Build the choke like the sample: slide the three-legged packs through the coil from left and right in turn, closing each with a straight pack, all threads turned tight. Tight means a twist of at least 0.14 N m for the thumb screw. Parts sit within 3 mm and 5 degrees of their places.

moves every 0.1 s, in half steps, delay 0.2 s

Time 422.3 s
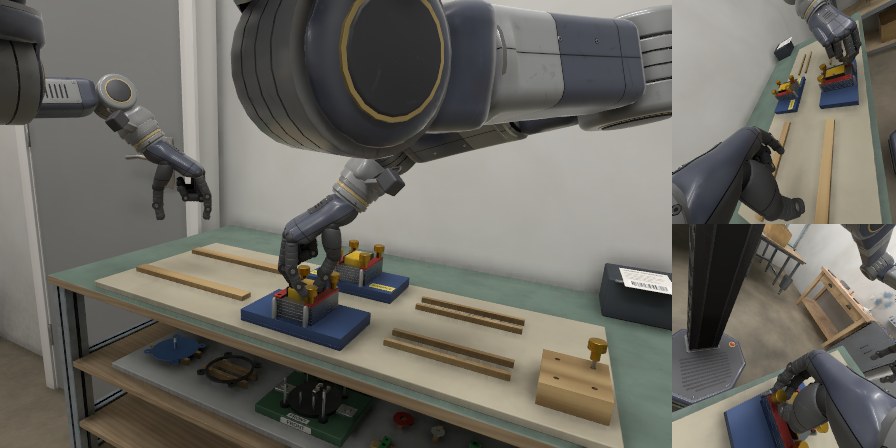C513 R492559401500600500401500483006t507535622i525557624m505555624r490543556l478542551e564486353 L427546455500600500402500479046t515495625i515412626m507457574r490460566l478461560e341499404

Rt522529486i494481491m500489494
hold
Rt514526489i499482492m499492496
Rt505511497i502491497m500502501
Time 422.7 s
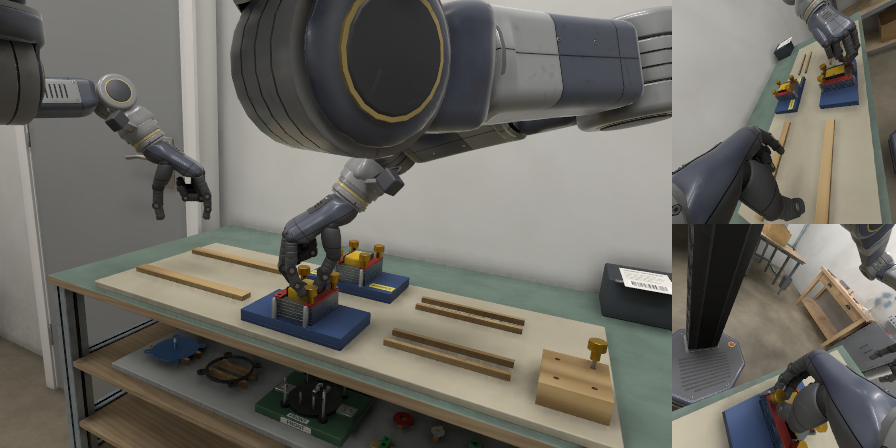C513 R491559402500600500401500484007t509535623i522559625m506554623r490543556l478542551e564486353 L427546455500600500402500479046t515495625i515412626m507457574r490460566l478461560e341499404

R503498485500498500500t497499500i502499500m500508504
Rt497497500i500501500m500509504
Rt499497499i500502499m500507502
R502498490t500496499i500503499m500506501
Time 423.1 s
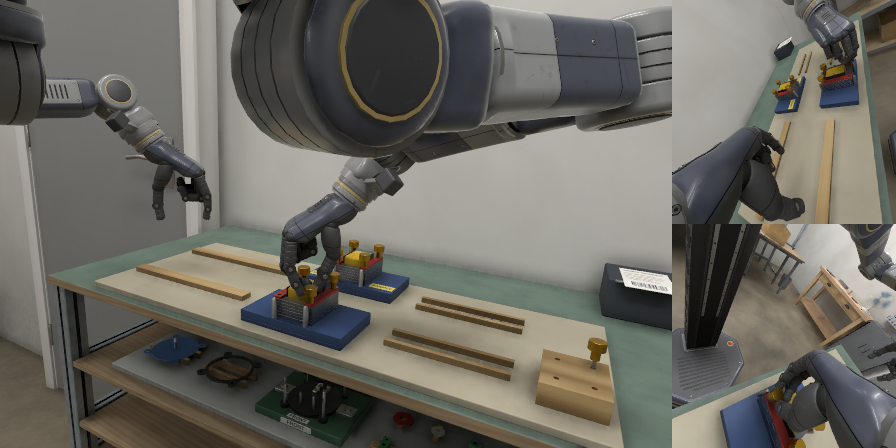C513 R491559402500600501401500484006t510535623i522561626m506551621r490543556l478542551e564486353 L427546455500600500402500479046t515495625i515412626m507457574r490460566l478461560e341499404

R502494495t503494501i500506500m501510501r500498503l500499503
R503488496t506494502i501505501m501511501r500497504
R501482497500500500500t506496501r500498506l501498506
R501478497t503499501m500502501
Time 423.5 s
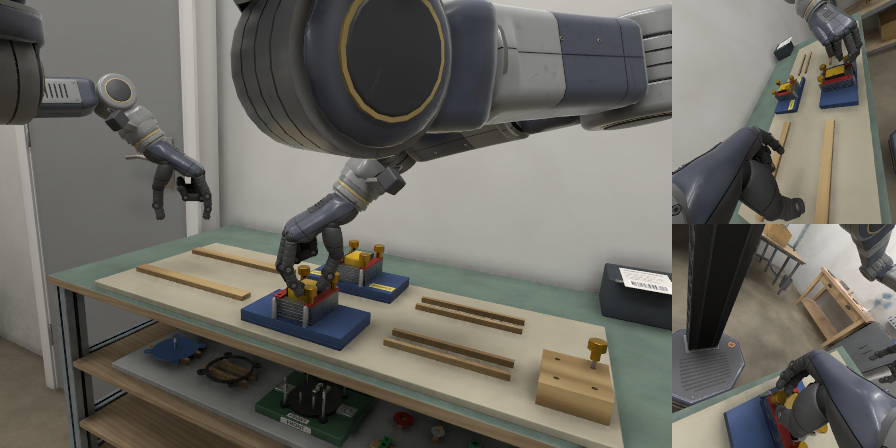C513 R492559401500600500401500483019t509529623i522565625m506561624r490542557l478541552e565486353 L427546455500600500402500479046t515495625i515412626m507457574r490460566l478461560e341499404

R503474496t501499500i501502499m500501500l500500503
R527476490m500501500r500500502l500500502e508482480
R559480480t501499500i500501500r500500502
R590484468500498500500r500500502
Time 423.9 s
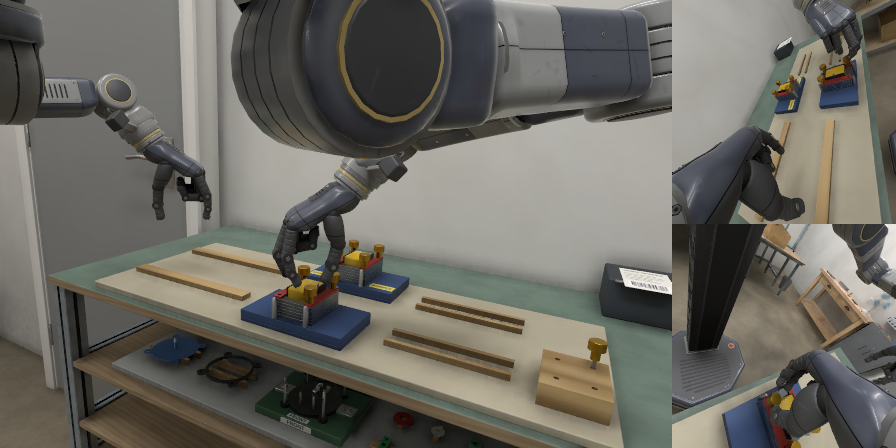C513 R492554401500600500401500483028t514525624i523568626m506568625r490540563l479539557e565484352 L427546455500600500402500479046t515495625i515412626m507457574r490460566l478461560e341499404

R614486463r500500502l501500501e528496420
R625488459e521490419
R625492459499498498500e515498426
R625494459e510500434
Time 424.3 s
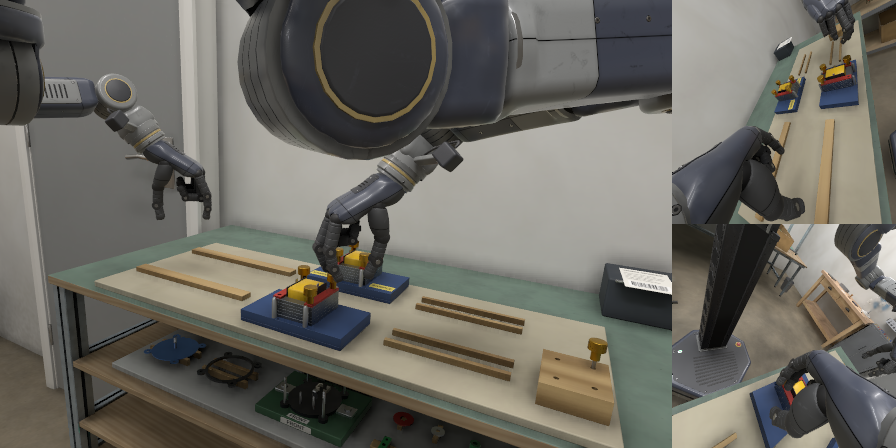C513 R510550395500600501402500482030t515524624i523569626m507570625r490540565l479539559e570482337 L427546455500600500402500479046t515495625i515412626m507457574r490460566l478461560e341499404

R626496461e506500443
R626498461497498499500e503502458
R625500459e501502472
R625502459500498500500e500502479
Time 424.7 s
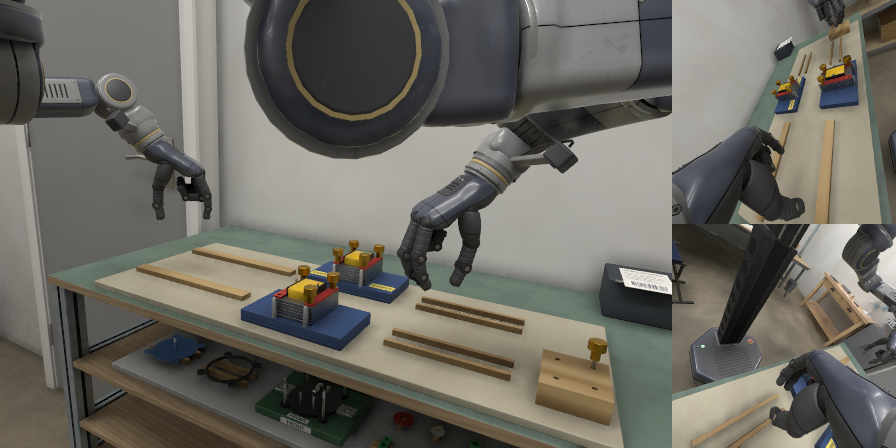C513 R539548386500600501402500482030t515524624i523569626m507570625r490540566l479539559e573482321 L427546455500600500402500479046t515495625i515412626m507457574r490460566l478461560e341499404

R624502461e501504493
R608502465499498498500e501508502
R587504472e501508511
R560504482499498498500
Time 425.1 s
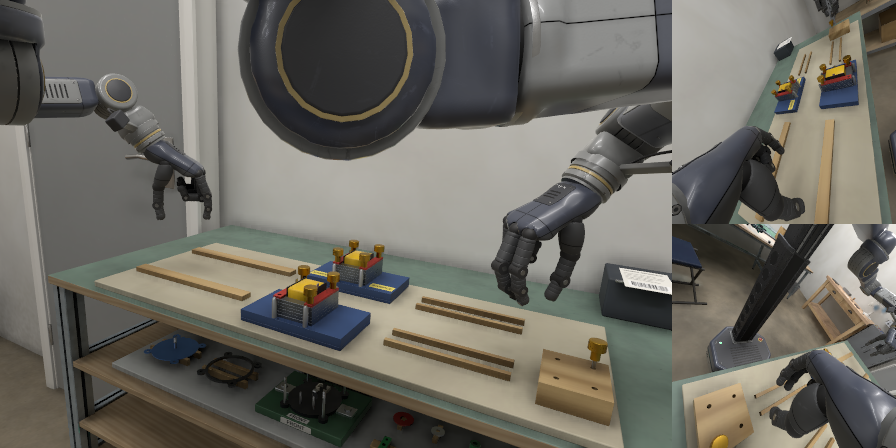C513 R567549378499600501402499481030t515524624i523569626m507570625r490540566l479539559e573482315 L428546455500600500402500479046t515495625i515412626m507457574r490460566l478461560e341499404

R537502489
R517500493
hold
R499500498
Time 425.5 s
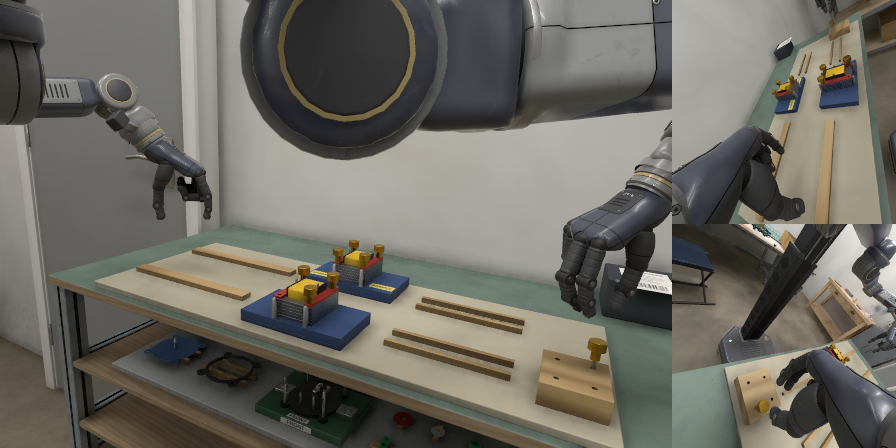C513 R581549373499600500402499480030t515524624i523569626m507570625r490540566l479539559e573484316 L428546455500600500402500479046t515495625i515412626m507457574r490460566l478461560e341499404

hold
hold
R500504500
R500510500
R502522499498500501500
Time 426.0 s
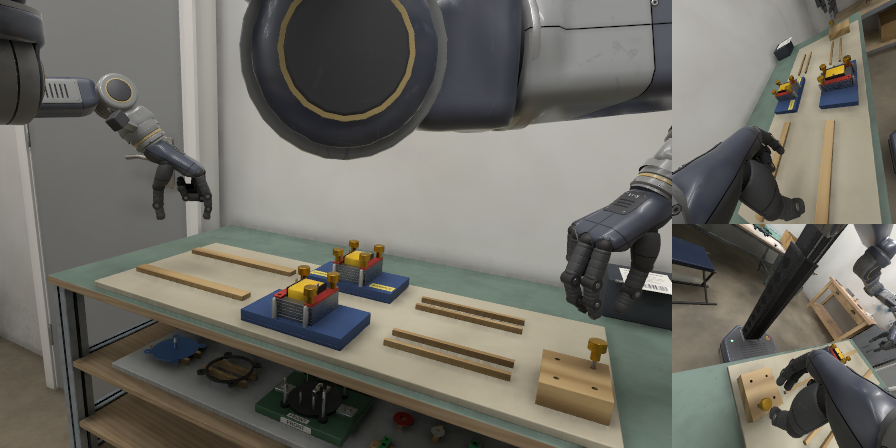C513 R582550373500600500402500479030t515524624i523569626m507570625r490540566l479539559e573484317 L428546455500600500402500479046t515495625i515412626m507457574r490460566l478461560e341499404

R503534501497500504500
R500540500e501522515
R500540500e500516513
R499530498
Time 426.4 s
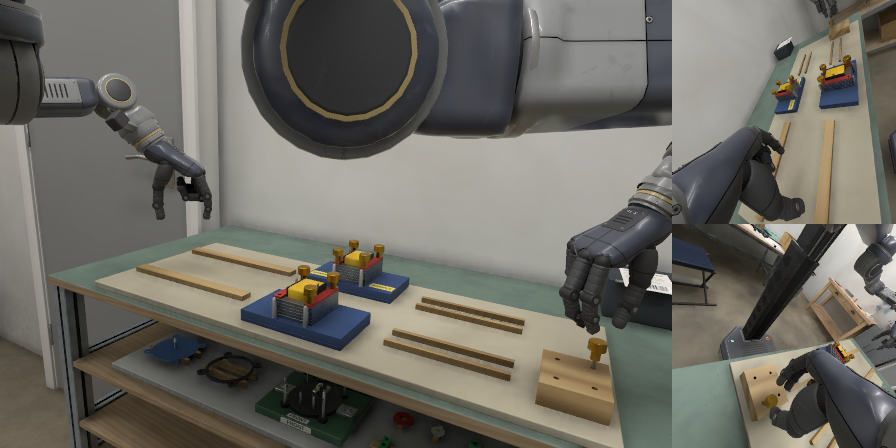C513 R583556373498600499402498479030t515524624i523569626m507570625r490540566l479539559e574488319 L428545455500600500402500479046t515495625i515412626m507457574r490460566l478461560e341499404

R497518499500500500500
R499508498
hold
hold
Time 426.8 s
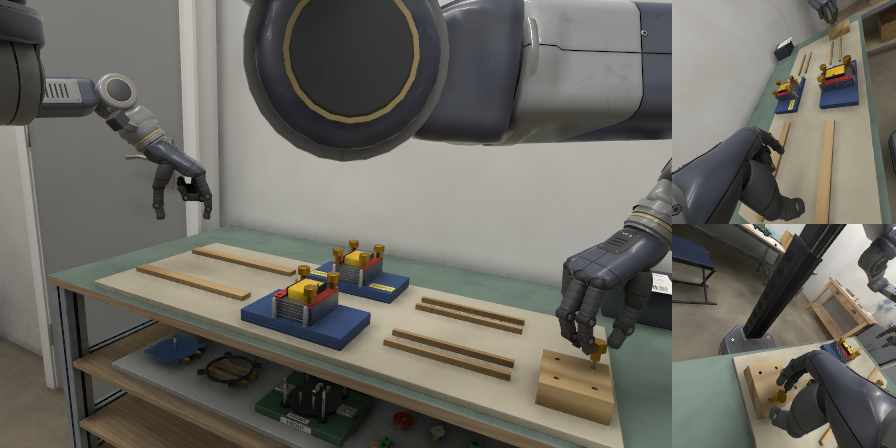C513 R583562373498600499402498479030t515524624i523569626m507570625r490540566l479539559e574491320 L428545455500600500402500479046t515495625i515412626m507457574r490460566l478461560e341499404

Rt500502500i500497500m500498500
Rt500504500i500495500m500496500
Rt500504500i500494500m500496500
Rt500504500i500494500m500495500
Rt500504500i500494500m500495500
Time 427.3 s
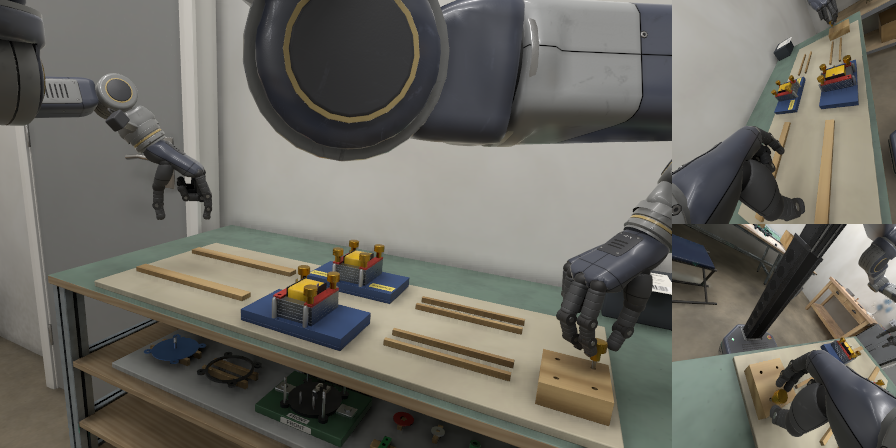C513 R583562373498600499402498479024t515527624i523565626m507567625r490540566l479539559e574491320 L428546455500600500402500479046t515495625i515412626m507457574r490460566l478461560e341499404

Rt500504500i500494500m500495500
Rt500504500i500494500m500495500
Rt500499500i500499499m500495500
Rt500503499i500496498m500499499
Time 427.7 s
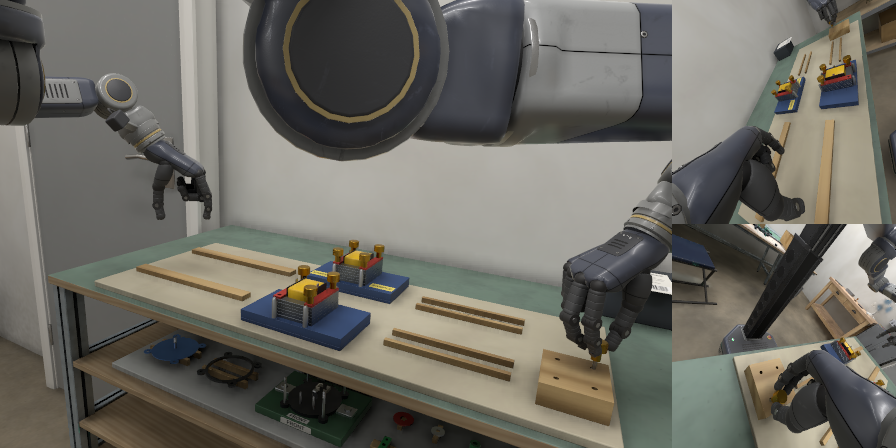C513 R583562373498600499402498479015t515530624i524559626m507561625r490540566l479539559e574491320 L428546455500600500402500479046t515495625i515412626m507457574r490460566l478461560e341499404

Rt501512497i499493498m499497498r500500498l500500499
Rt502518494i498492497m499495497r500500497l500500497
Rt502516495r500500497
Rt502516495i498491497m500493497r500500497l501500497
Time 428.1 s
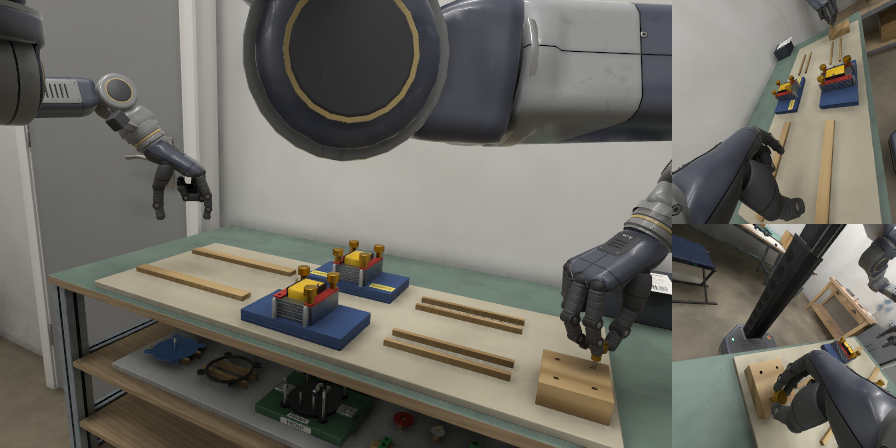C513 R583562373498600499402498479013t515531624i524557626m506560625r490540565l479539559e574491320 L428546455500600500402500479046t515495625i515412626m507457574r490460566l478461560e341499404

R499494498r500500497
R499490498i498490497m500492497r500500497l501501498
R499482498t502516495r500500497l500500498
R499474498t502517495l500500498
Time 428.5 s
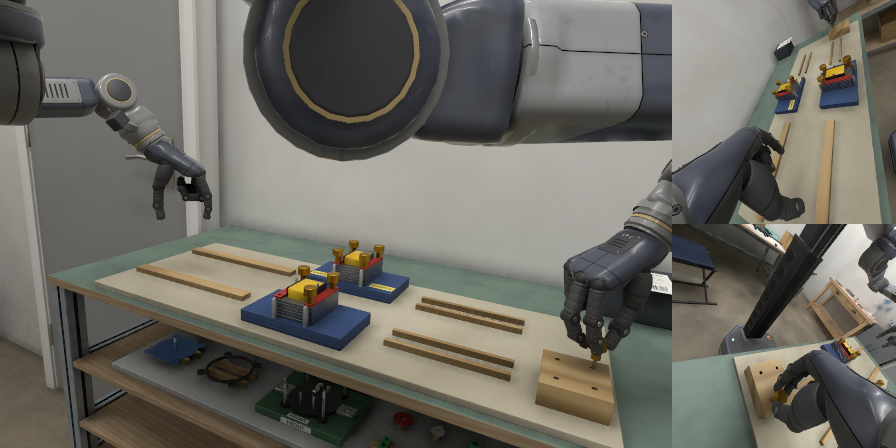C513 R583561373498600499402498479012t515532624i524557626m506560625r490540561l479539555e574491320 L428546455500600500402500479046t515495625i515412626m507457574r490460566l478461560e341499404

R500464500r500501497l500500498
R500458500t502519494i498489496m500491496l500501498
R499460498t502521492i498488495m499490495e500476504
R499468498r500501499l500501499
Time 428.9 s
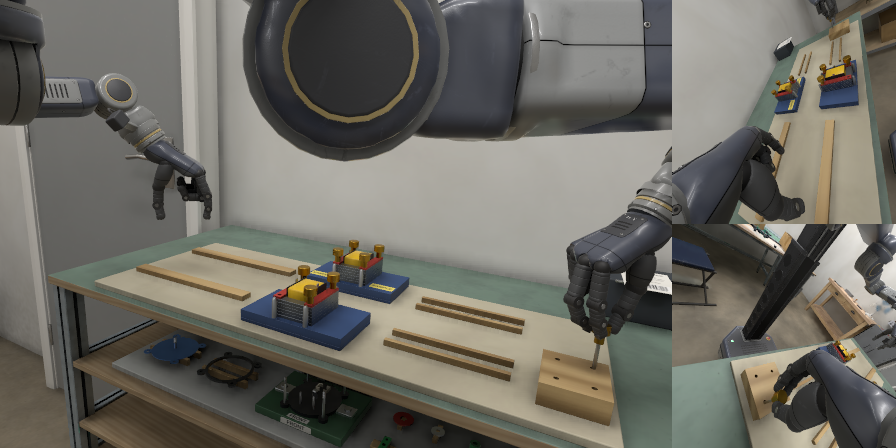C513 R583555373498600499402498479012t515532624i524557626m506560625r490541558l479540552e574489319 L428546455500600500402500479046t515495625i515412626m507457574r490460566l478461560e341499404

R499476498i497489496l500501499
R499486498r499502499
R499492498
hold
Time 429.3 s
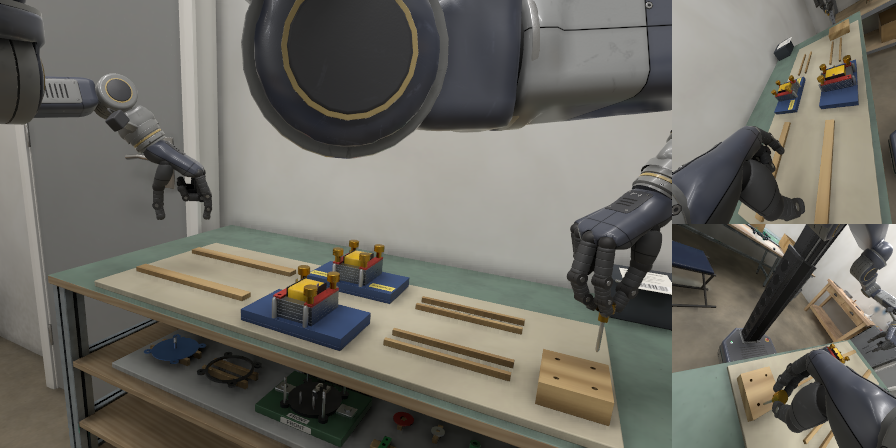C513 R583549373498600499402498479011t514533624i524557626m505560625r490542556l478541551e573484319 L428546455500600500402500479046t515495625i515412626m507457574r490460566l478461560e341499404

hold
R489494501500496500500
R480488504500490500500
R463480511500484500500
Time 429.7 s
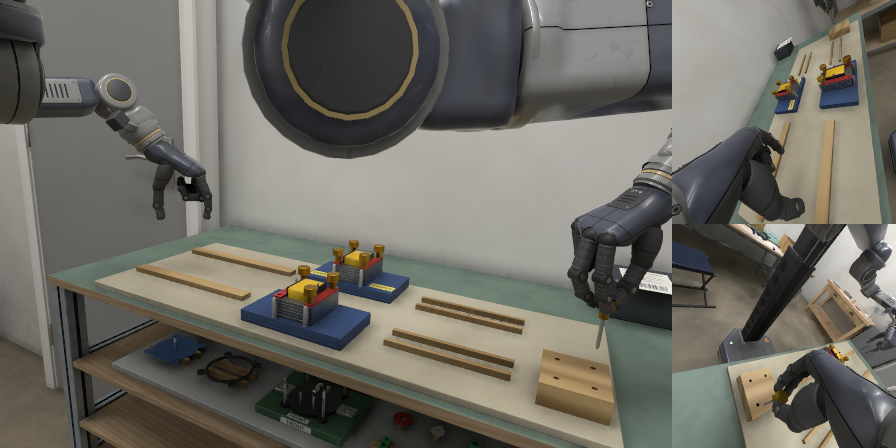C513 R583548373498600499402498479011t514533624i523557626m505560625r490543556l478542551e573484319 L428546455500600500402500479046t515495625i515412626m507457574r490460566l478461560e341499404

R445472516500476500500e497482511
R424466522502468499500e495472521
R408464528502460499500e494472531
R403466531502456499500
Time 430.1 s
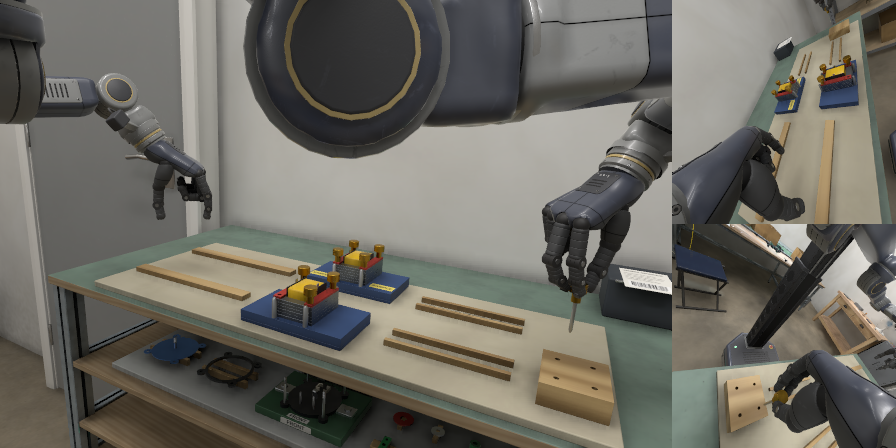C513 R573543377499600499407498464011t514533624i523557626m505560625r490543556l478542551e573482320 L428545455500600500402500479046t515495625i515412626m507457574r490460566l478461560e341499404

R401470532502456499500
R402476529500458500500
R402478529500458500500e483486566
R400482530503456501500e474476575
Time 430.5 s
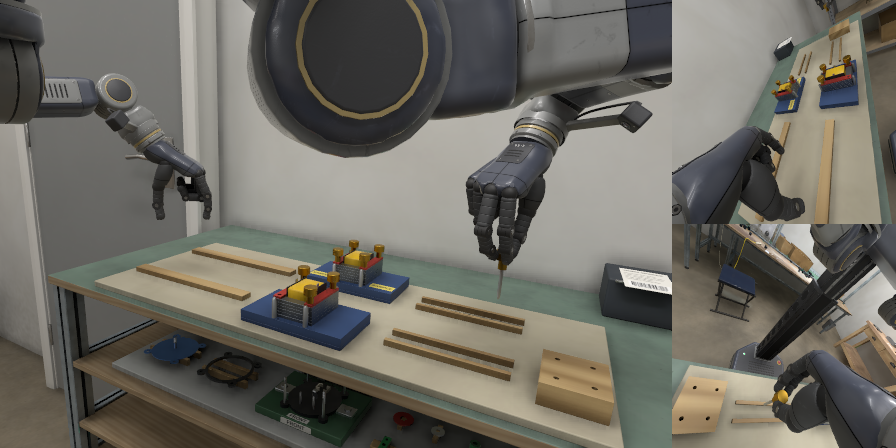C513 R551536384500600500424500435011t514533624i523557626m505560625r490543556l478542551e572477328 L427546455500600500402500479046t515495625i515412626m507457574r490460566l478461560e341499404

R399486531502456499500e470486579
R399490531500456500500e463496585
R400492530500456500500e455498590
R401496532502456499500e446500590
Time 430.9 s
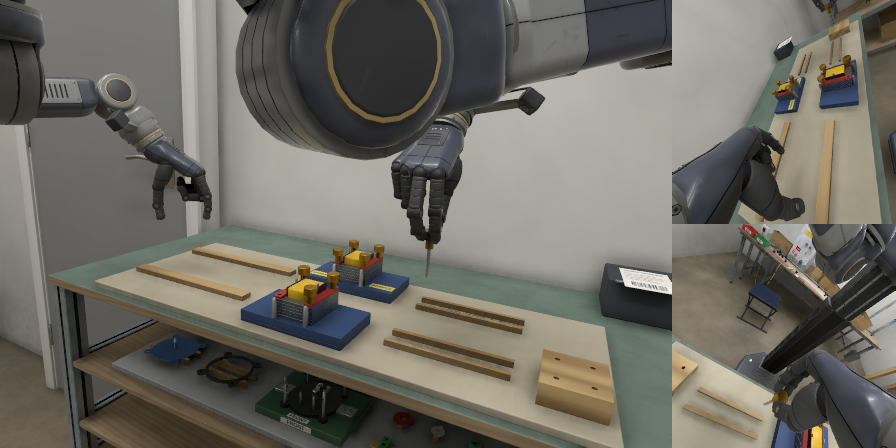C513 R529533391501600500450501414011t514533624i523557626m505560625r490543556l478542551e566473344 L427546455500600500402500479046t515495625i515412626m507457574r490460566l478461560e341499404

R401500532502456499500e433490587
R402506529500456500500e420484585
R401510527500456500500e414498582
R402520529502456499500e411516576
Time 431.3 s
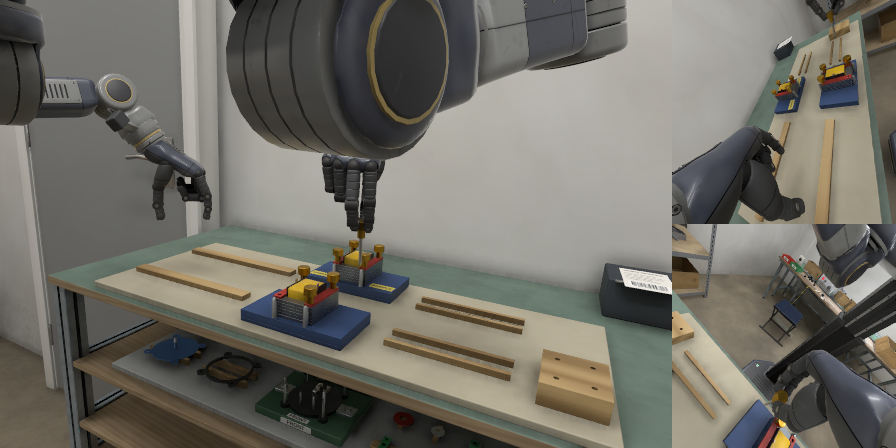C513 R507533399502600501482501402011t514533624i523557626m505560625r490543556l478542551e554472364 L427546455500600500402500479046t515495625i515412626m507457574r490460566l478461560e341499404

R407528529502458499500e408524569
R425536521500466500500t503520493i498488495e416512551
R448540514500476500500e434504533
R472536506502488499500e460508519
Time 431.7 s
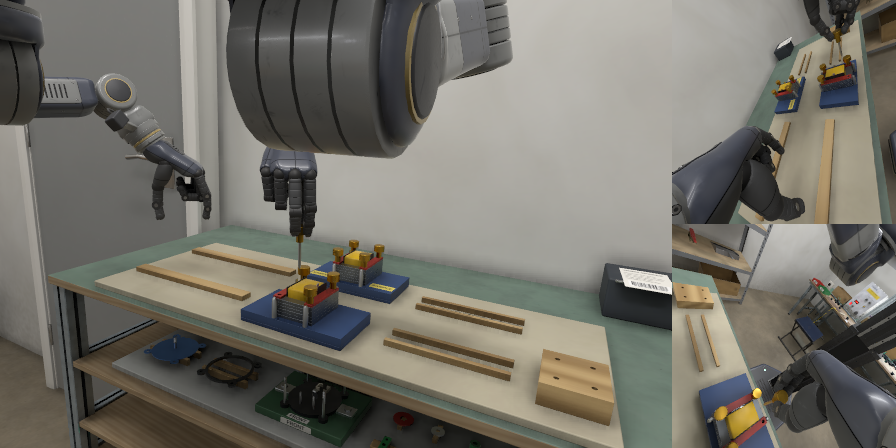C513 R485538406502600501515501401011t514533624i524557626m505560625r490543556l478542551e534474381 L427546455500600500402500479046t515495625i515412626m507457574r490460566l478461560e341499404

R489526501502494499500
R499512498
R501502497501500502500
hold
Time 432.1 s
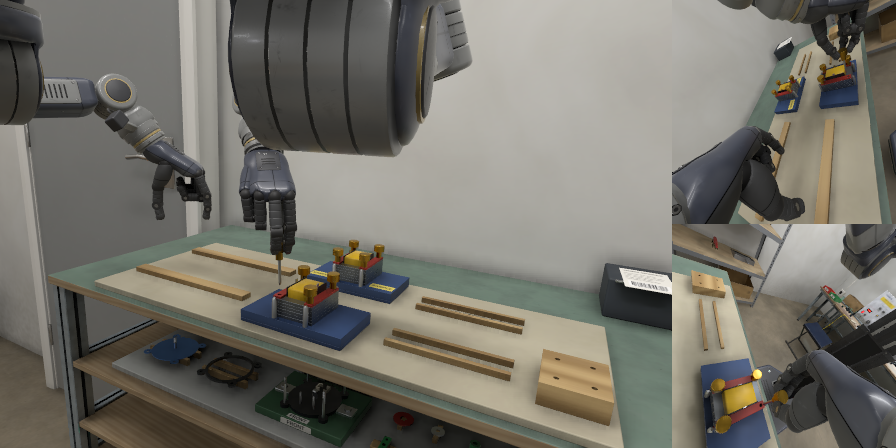C513 R480545408503600501524501403011t514533624i524556625m505559625r490543556l478542551e524476386 L427546455500600500402500479046t515495625i515412626m507457574r490460566l478461560e341499404

hold
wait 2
R503498496
hold
hold
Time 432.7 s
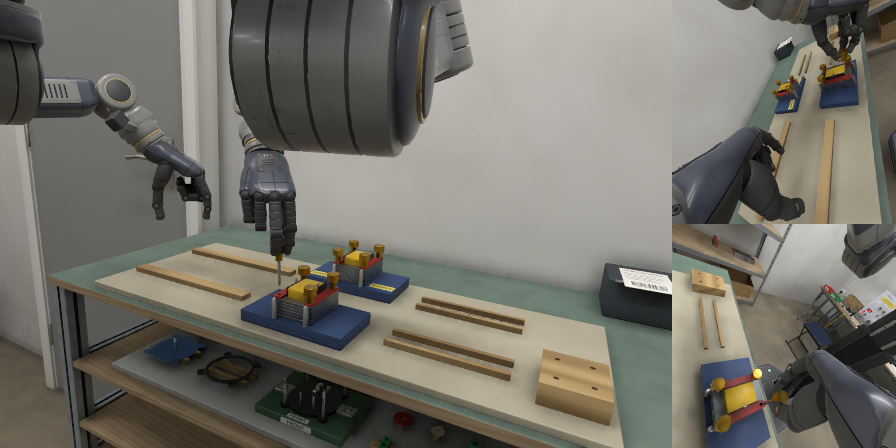C513 R479545408503600502524501403011t514533624i524556625m505559625r490543556l478542551e524476386 L427546455500600500402500479046t515495625i515412626m507457574r490460566l478461560e341499404

hold
R500500496
R502504495
R502506495
R501506497
R501506497
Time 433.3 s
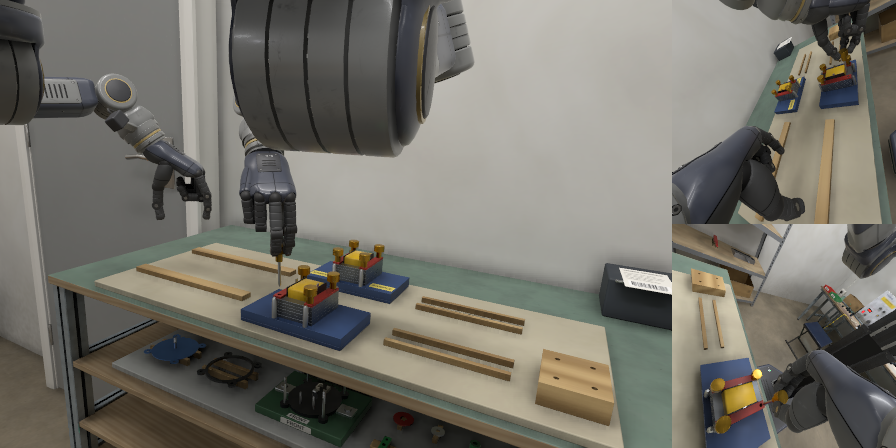C513 R480546407503600502524501403011t514533624i524556625m505559625r490543556l478542551e525476386 L427546455500600500402500479046t515495625i515412626m507457574r490460566l478461560e341499404

R501508497
R501510497
R501510497
R501510497
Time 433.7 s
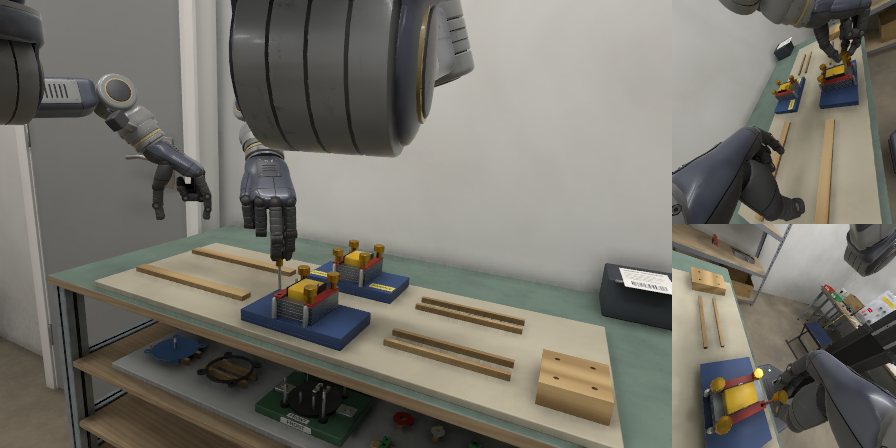C513 R480548407503600502524501403011t514533624i524556625m505559625r490543556l478542551e525477386 L427546455500600500402500479046t515495625i515412626m507457574r490460566l478461560e341499404

R501510497
R500510496
R500510496
R501510497
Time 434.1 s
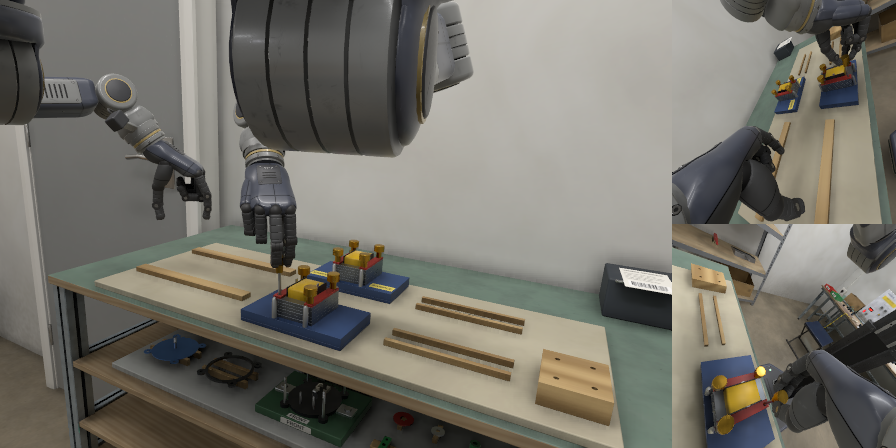C513 R480550407503600502524501403011t514533624i524556625m505559625r490543556l478542551e525479387 L427546455500600500402500479046t515495625i515412626m507457574r490460566l478461560e341499404

R501510497
R501510497e495502503
R501510497e493502504
R501508497e496504502
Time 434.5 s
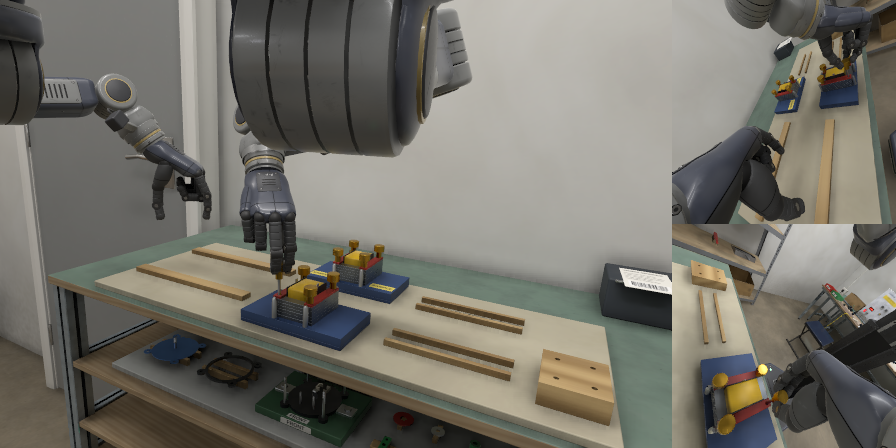C513 R480553407503600502524501403011t514533624i524556625m505559625r490543556l478542551e525480387 L427546455500600500402500479046t515495625i515412626m507457574r490460566l478461560e341499404

R503510496
R501510497
R501510497
R501508497
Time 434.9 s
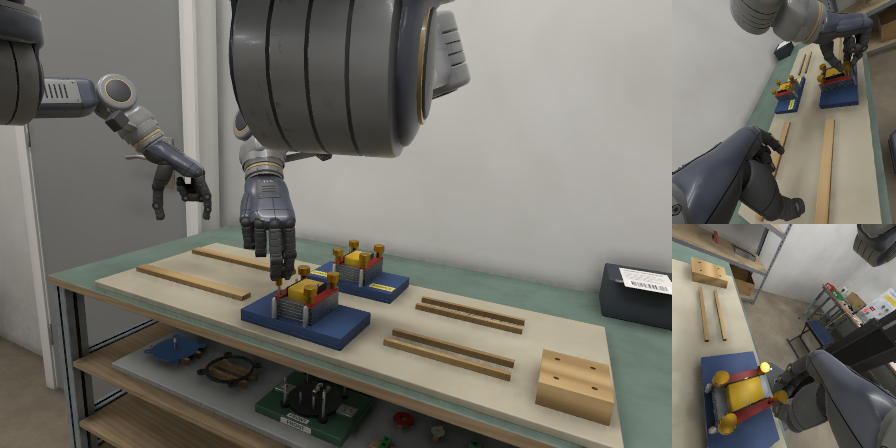C513 R480555407503600502524501403011t514533624i524556625m505559625r490543556l478542551e524481387 L427546455500600500402500479046t515495625i515412626m507457574r490460566l478461560e341499404

R501508497
R501508497i497487495m501489495
hold
Ri497488496m500491496
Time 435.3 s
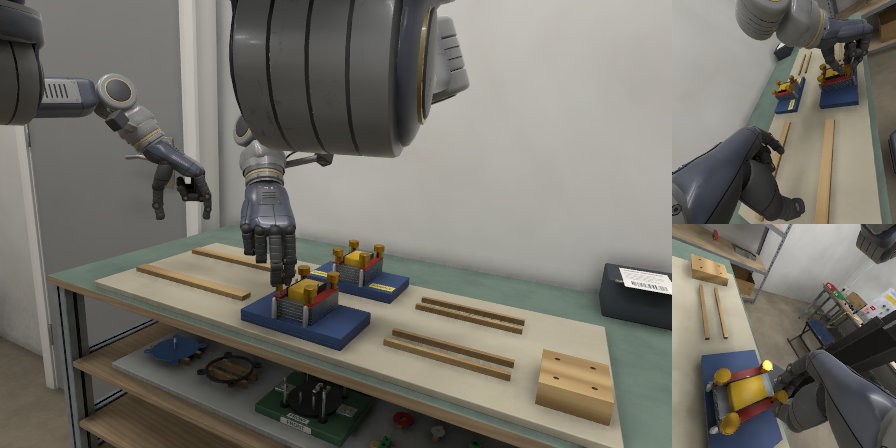C513 R480558407503600502524501403011t514533624i524556625m505559625r490543556l478542551e524483387 L427546455500600500402500479046t515495625i515412626m507457574r490460566l478461560e341499404

hold
hold
R500498496500538500500e520502491
R500498496503574501500
R500500496504584503500e558504474
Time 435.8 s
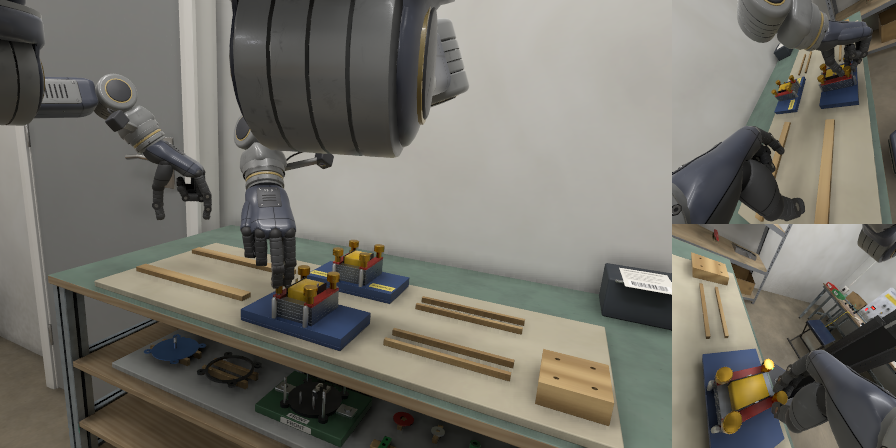C513 R480558407503600502524501403011t515531624i524555626m506558624r490543556l478542551e524483387 L427546455500600500402500479046t515495625i515412626m507457574r490460566l478461560e341499404

R500500496504586503500
R500498496503586501500e565498461
R501498497501580502500t503517495i498492497m500494497
R501500497501548502500t501506499i499497499m500498499e536496474
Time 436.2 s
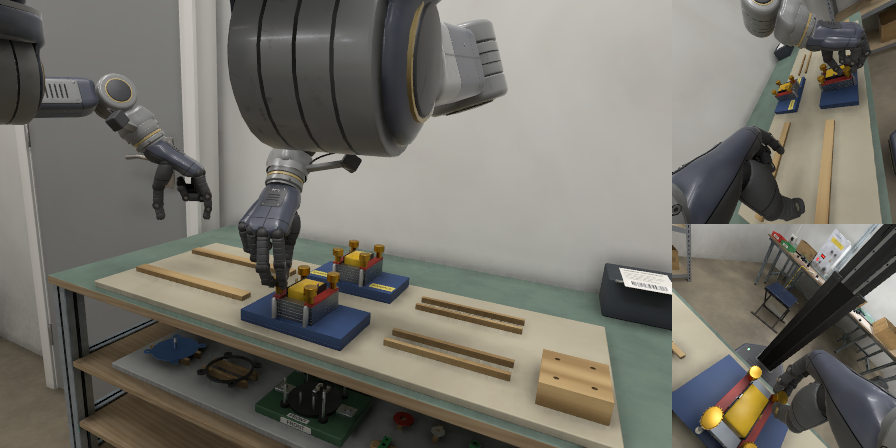C513 R480558407503600502464503407011t514531624i524555626m506558624r490543556l478542551e536484382 L427546455500600500402500479046t515495625i515412626m507457574r490460566l478461560e341499404

Rt500499500i500501500m500501500
Rt501498500i500502500m500502500
R501500497502500499500t501497500i500504500m500503500
R501498497508502494500t501497500i500505500m500504500
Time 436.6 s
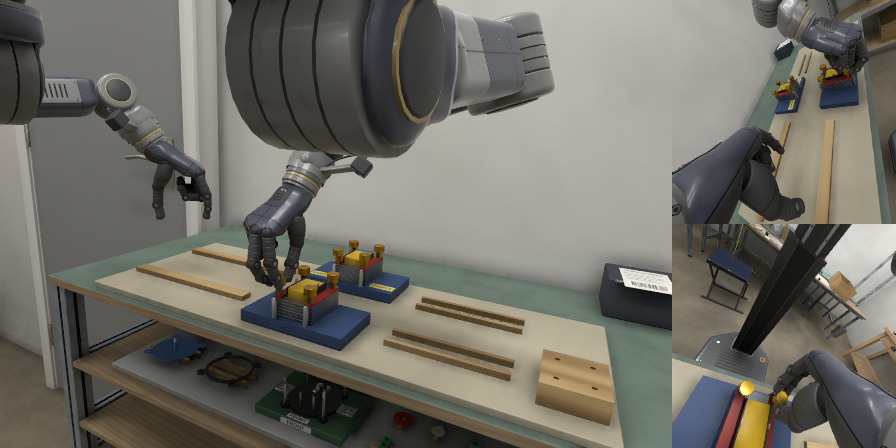C513 R480558407503600501432503427013t513530625i524556626m506560625r490543556l478542551e544483377 L427545455500600500402500479046t515495625i515412626m507457574r490460566l478461560e341499404

R498496496517500489500t501496499i500511499m500506500r500498504l500499504
R495494496518498486500t501499500i500508500r500499504l500499503
R496494493516500487500i500505500r500498507l501498506
R505496484511500492500l501499503e503474492
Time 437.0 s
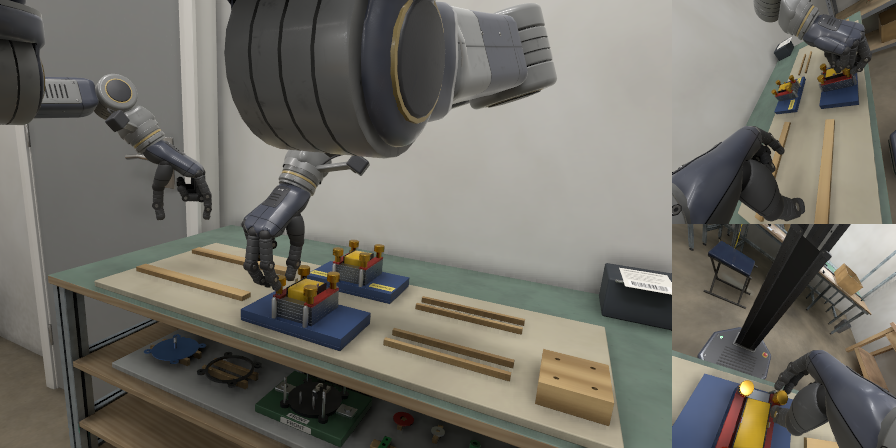C513 R480558407508599507432511428023t514526624i524562625m506564625r490542557l478541552e544480376 L427546455500600500402500479046t515495625i515412626m507457574r490460566l478461560e341499404

R516498475r500499505l500500503e512480485
R529500482500500500500r500500502l500500502
R537500497r500500502
R525498516
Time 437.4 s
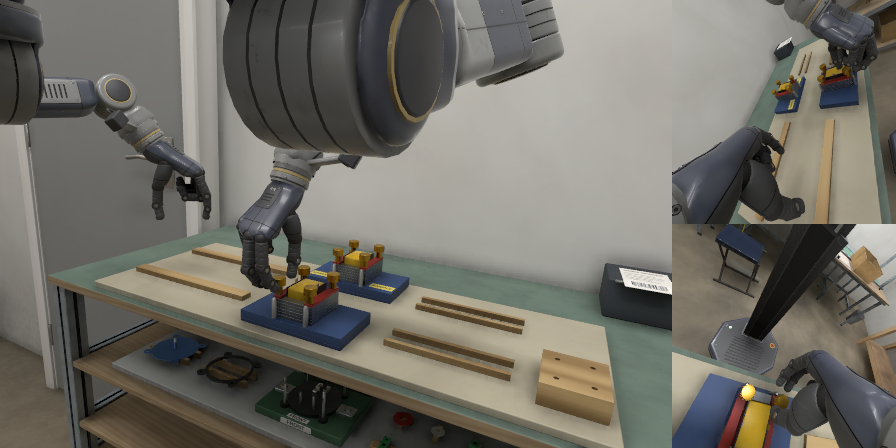C513 R481557405514598515433521429026t515526625i524567625m506567625r490540564l478540557e544475374 L427546455500600500402500479046t515495625i515412626m507457574r490460566l478461560e341499404

R503498532m500500501l501500501
R479500538
R460500544e458512536
R448502539m496493499e458502531
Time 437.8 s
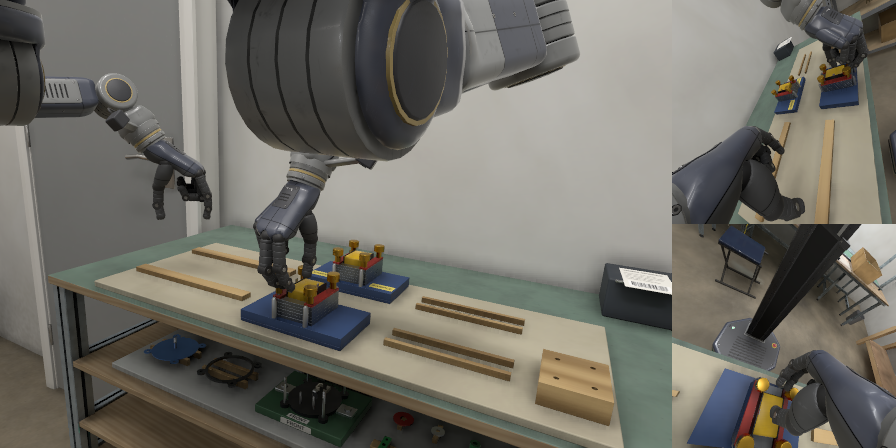C513 R486557407514598514433520428028t515526625i524567625m507570625r490540566l478539559e546476373 L428545455500600500402500479046t515495625i515412626m507457574r490460566l478461560e341499404

R455504522m497487497
R474502493i498491499m499496499
R497500465m501500500
R522498452i500499500m501502500
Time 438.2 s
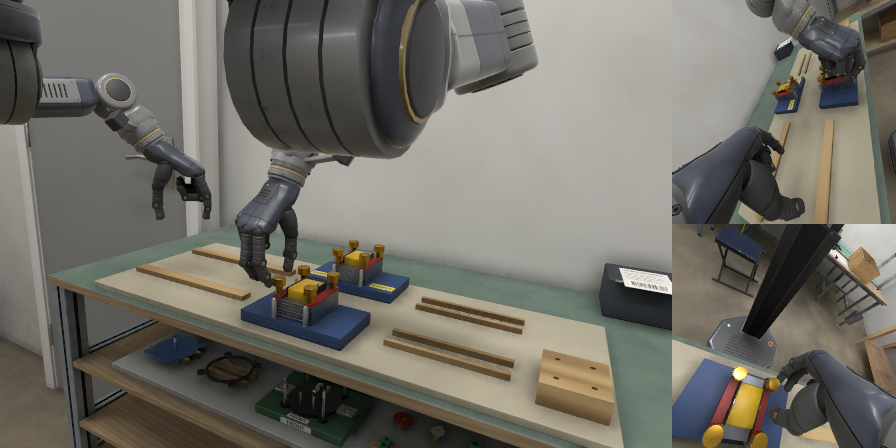C513 R477557413514598514433520428028t515526625i524570626m506567625r490540566l479539559e538477379 L427546455500600500402500479046t515495625i515412626m507457574r490460566l478461560e341499404

R538496453i500501500e538486469
R544498472e531488472
R538500496
R521500518
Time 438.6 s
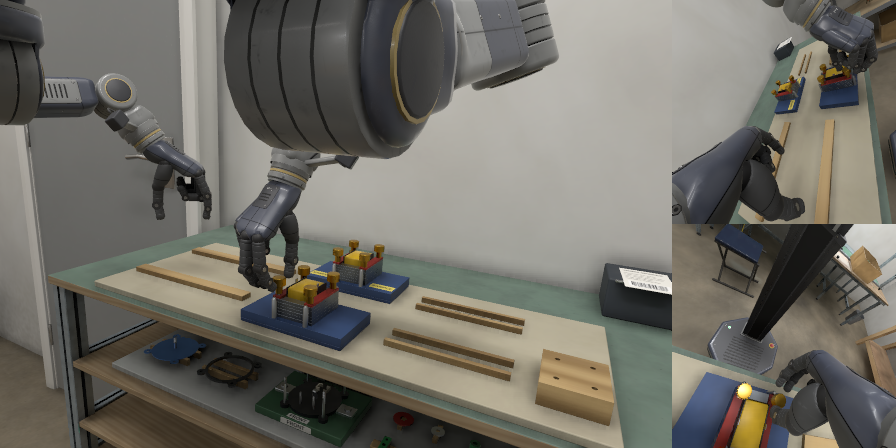C513 R480557405514598515433521429026t515526625i524567625m507567625r490540566l479539559e544475375 L427545455500600500402500479046t515495625i515412626m507457574r490460566l478461560e341499404

R503500532
R481500537
R462498543m498496500e460508532
R450500538m496491499
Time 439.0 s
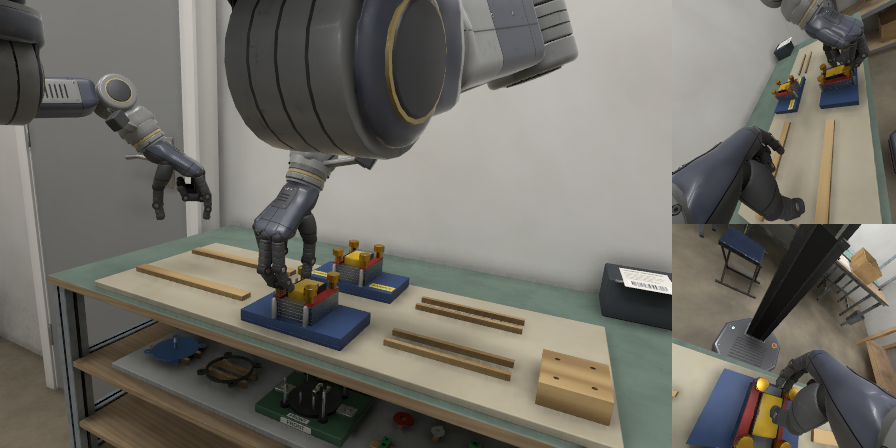C513 R486557407514598514433520428028t515526625i524567625m508571625r490540566l479539559e546476373 L427546455500600500402500479046t515495625i515412626m507457574r490460566l478461560e341499404

R457504521m498487498
R474504493i497491499m500496499
R496500466m500501500
R522496452i500499500e530482475
